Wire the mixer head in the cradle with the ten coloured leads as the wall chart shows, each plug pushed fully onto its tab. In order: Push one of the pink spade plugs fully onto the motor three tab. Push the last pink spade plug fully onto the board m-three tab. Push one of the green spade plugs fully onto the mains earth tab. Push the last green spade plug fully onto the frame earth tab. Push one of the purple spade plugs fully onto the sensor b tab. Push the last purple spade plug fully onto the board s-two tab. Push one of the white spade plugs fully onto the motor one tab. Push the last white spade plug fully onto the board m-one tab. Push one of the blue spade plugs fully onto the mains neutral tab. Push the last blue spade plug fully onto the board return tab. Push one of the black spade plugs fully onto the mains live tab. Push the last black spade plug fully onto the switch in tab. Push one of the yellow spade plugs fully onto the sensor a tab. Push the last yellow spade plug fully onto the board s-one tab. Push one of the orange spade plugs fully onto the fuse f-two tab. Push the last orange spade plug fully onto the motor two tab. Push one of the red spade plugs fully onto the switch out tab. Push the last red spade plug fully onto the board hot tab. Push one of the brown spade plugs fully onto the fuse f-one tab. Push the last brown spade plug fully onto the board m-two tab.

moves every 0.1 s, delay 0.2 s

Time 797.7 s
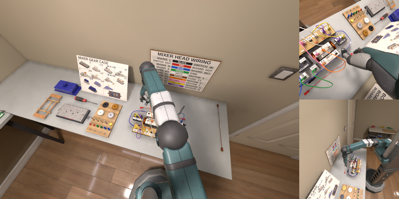C558 R509665356560579490421561508034t567591582i523637603m504643612e520595277 E582558

Rt494494508i503492507m500445521
Rt491485516i503479517m501404494
Rt484479517i502475517m501407454
Rt483483512m500446439
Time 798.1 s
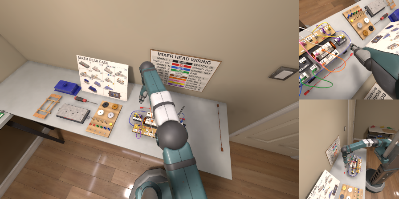C558 R509665356560579490421561508018t554602577i527638603m504632618e520595277 E582558

Rt485490505i500489505
Rt493496501i500494503
Rt498497501m500501495
R499501500t500497501
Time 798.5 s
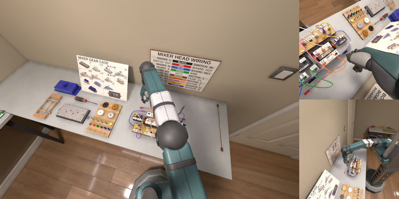C558 R509665356560579490421561508000t536582594i529614620m505540568e520595277 E582558

R496506502504501501500t500497500
R491514503509503502500
R487524504513504503500
R486533504515504504500
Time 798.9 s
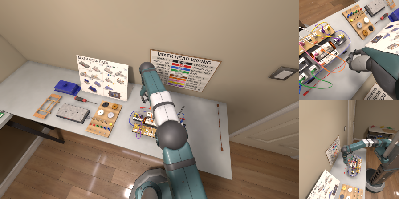C558 R507667357560580492421560511000t533578594i529610621m505541564e520591275 E582558

R489541503512503504500
R493545502507502503500
R497544501504501501500
R499538500
